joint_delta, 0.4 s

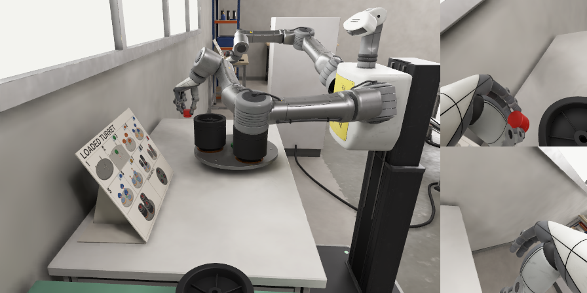R joints 109 100 -108 87 -102 70 -119, 582 -611 234, 0 0 -100, 63 -78 0, 62, tips 12 11 134, 25 90 135, 7 90 135, -11 44 71. L joints 82 34 -58 96 61 -78 49, 714 -32 222, 1 0 -100, -88 47 -1, 24, tips 15 -30 134, 26 -70 136, 6 -70 135, -11 -46 60. Torso joints 673. Base. Camera 511 1188 568, 5 -92 -38, -100 -6 0

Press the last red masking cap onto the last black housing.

R499499500500500499501501t500500500i500500500m500500500r500500500 L506497517615530465529485t502470489i497518494m500515494r500500500 B500500500
